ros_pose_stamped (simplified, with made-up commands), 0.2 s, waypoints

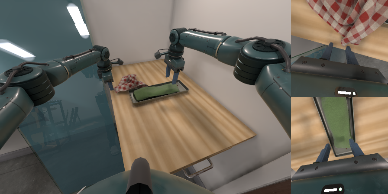R 635 -160 913, 2 1 -100, 95 30 2, 61. L 672 183 848, 17 1 -99, -94 -29 -16, 41. Base. Head -2 42. Camera 113 -3 1251, 74 -3 -67, -4 -100 0
right_pose: {position: {x: 0.6351, y: -0.1599, z: 0.9134}, orientation: {x: 0.593, y: 0.805, z: 0.009, w: 0.008}}
right_gripper: {position: 0.0607}
left_pose: {position: {x: 0.6724, y: 0.1833, z: 0.8484}, orientation: {x: -0.801, y: 0.593, z: -0.064, w: 0.054}}
left_gripper: {position: 0.0406}
base: {forward: 0.0000, left: 0.0000, turn_left: 0.000}
head: {pan: -0.037, tilt: 0.731}

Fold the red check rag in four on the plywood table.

right_pose: {position: {x: 0.6354, y: -0.1600, z: 0.9133}, orientation: {x: 0.593, y: 0.805, z: 0.009, w: 0.008}}
left_pose: {position: {x: 0.6645, y: 0.1756, z: 0.8504}, orientation: {x: -0.801, y: 0.594, z: -0.074, w: 0.008}}
base: {forward: -0.0001, left: 0.0002, turn_left: 0.000}
